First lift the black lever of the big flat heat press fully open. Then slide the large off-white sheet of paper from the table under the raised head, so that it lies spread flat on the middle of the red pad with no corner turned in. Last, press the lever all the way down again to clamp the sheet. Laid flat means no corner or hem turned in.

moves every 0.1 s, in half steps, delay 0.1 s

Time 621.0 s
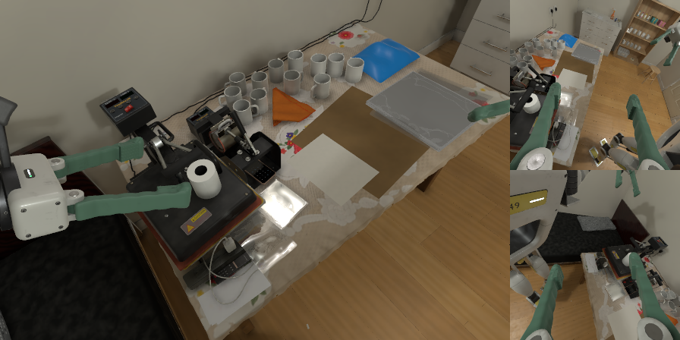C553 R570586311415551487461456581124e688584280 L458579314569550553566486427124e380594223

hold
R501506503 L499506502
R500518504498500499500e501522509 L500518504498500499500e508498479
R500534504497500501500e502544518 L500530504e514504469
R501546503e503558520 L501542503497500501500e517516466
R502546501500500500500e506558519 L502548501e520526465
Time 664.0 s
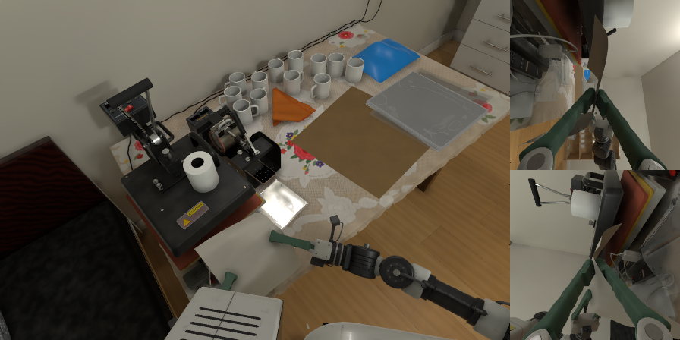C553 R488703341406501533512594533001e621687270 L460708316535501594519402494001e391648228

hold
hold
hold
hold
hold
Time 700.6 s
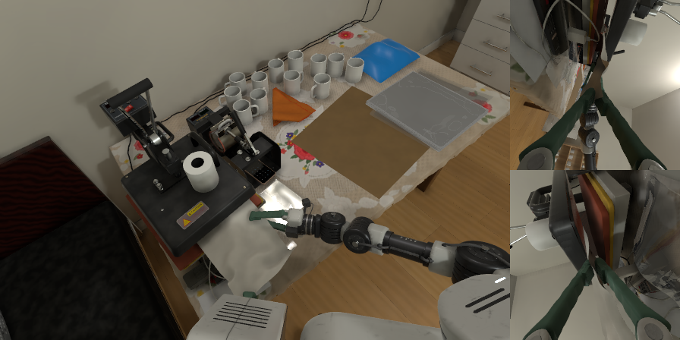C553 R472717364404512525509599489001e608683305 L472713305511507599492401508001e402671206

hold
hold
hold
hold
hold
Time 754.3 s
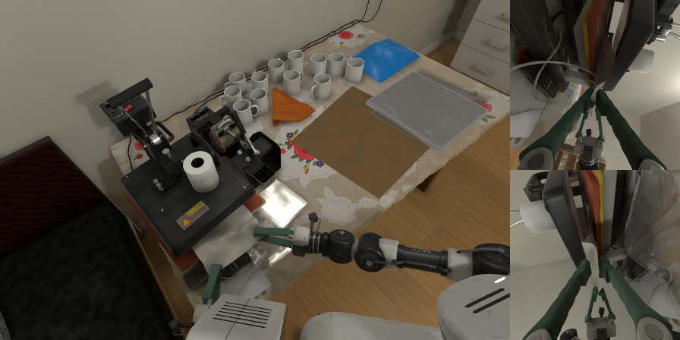C553 R476719351404514526513599495016e618685304 L447719326510514599497401514001e389662227

hold
hold
hold
hold
hold
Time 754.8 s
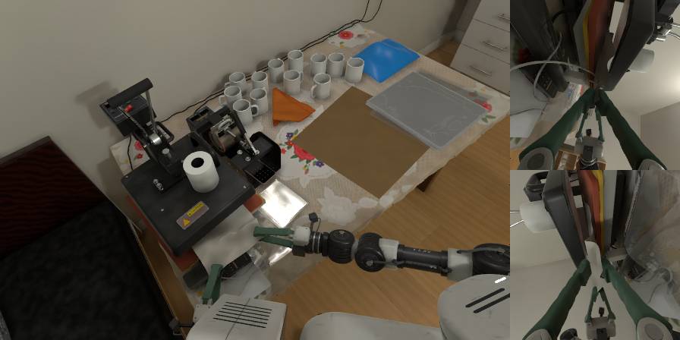C553 R476719351404514526513599495016e618685304 L447719326510514599497401514001e389662227

R509500488500500500496
R517502479500500500484
R513502483
R505500493
hold
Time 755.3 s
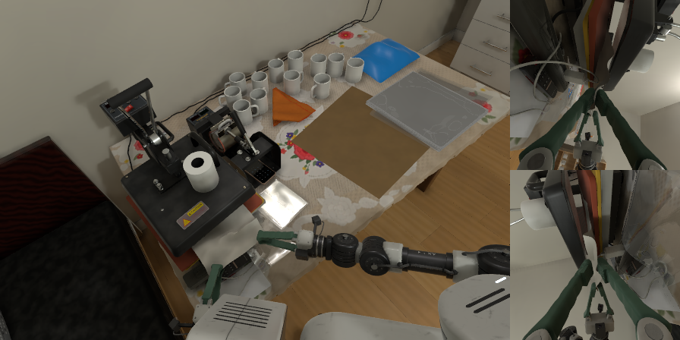C553 R478719348404514526513599495001e622686304 L447719326510514599497401514001e389662227

hold
hold
hold
hold
hold
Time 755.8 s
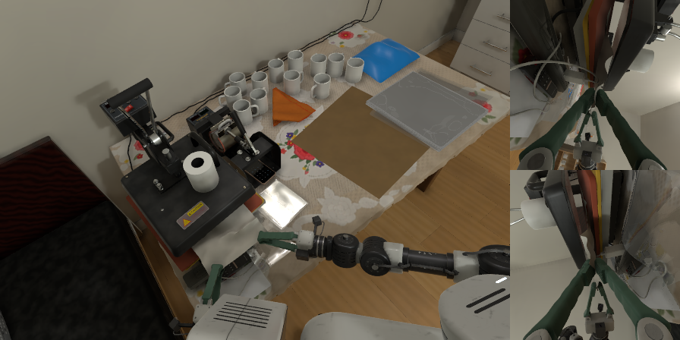C553 R478719348404514526513599495001e622686304 L447719326510514599497401514001e389662227

hold
hold
R504498500498500499500 L500500496501500498500
R510496497497500501500 L500498494
R513496494497500501500 L501498492501498496500
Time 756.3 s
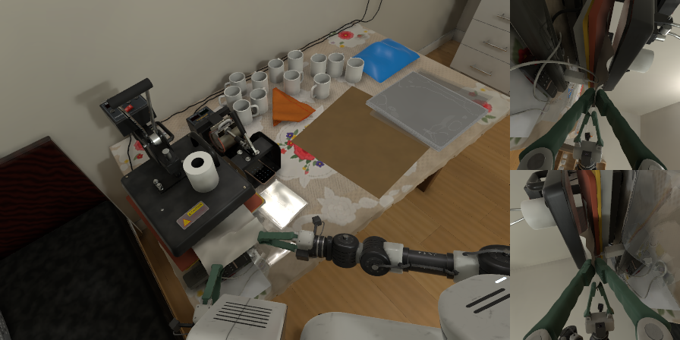C553 R479719348404514526513599495001e623686304 L447719326510513599497401514001e389661227

R512496496497502501500 L500498489
R513496499497502501500 L500498489500498496500
R515496499496502500500 L497498490
L497500492501500498500
R511500506
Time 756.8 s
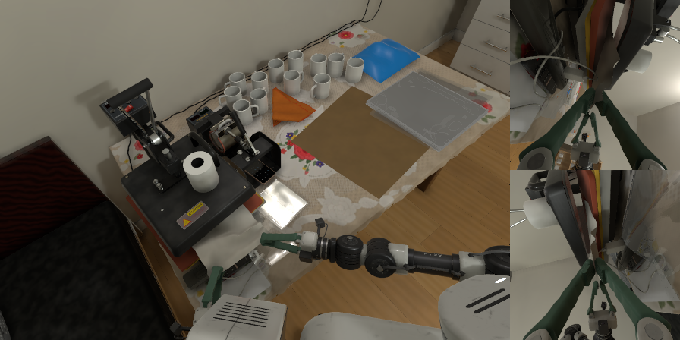C553 R481718345404513526512599491001e625687303 L448718324510512599493401513001e389661225

hold
hold
hold
hold
hold
